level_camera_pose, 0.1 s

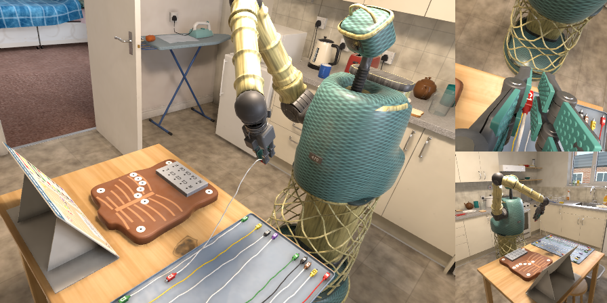R 190 527 888, 37 84 39, 73 0 -69, 11. Base. Camera 846, 6 51 86, 99 -12 0
R547632472537584539573500431011 B500500500

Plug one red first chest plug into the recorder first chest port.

R546621471527592530573501432006
